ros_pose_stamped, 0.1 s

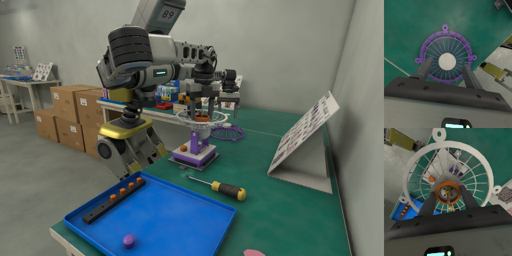R 353 -123 181, 0 1 -100, 73 68 0, 57. L 385 208 102, 9 -24 -97, -93 -37 0, 70. Base. Camera 575 -789 375, -34 88 -33, 93 37 3
right_pose: {position: {x: 0.3530, y: -0.1230, z: 0.1806}, orientation: {x: -0.399, y: -0.917, z: -0.003, w: 0.002}}
right_gripper: {position: 0.0571}
left_pose: {position: {x: 0.3847, y: 0.2077, z: 0.1025}, orientation: {x: 0.820, y: -0.558, z: 0.107, w: 0.074}}
left_gripper: {position: 0.0700}
base: {forward: 0.0000, left: 0.0000, turn_left: 0.000}

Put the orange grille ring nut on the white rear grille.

right_pose: {position: {x: 0.3530, y: -0.1230, z: 0.1757}, orientation: {x: -0.397, y: -0.918, z: -0.001, w: 0.002}}
right_gripper: {position: 0.0471}
left_pose: {position: {x: 0.3847, y: 0.2077, z: 0.1024}, orientation: {x: 0.820, y: -0.558, z: 0.107, w: 0.074}}
base: {forward: 0.0001, left: 0.0000, turn_left: 0.000}
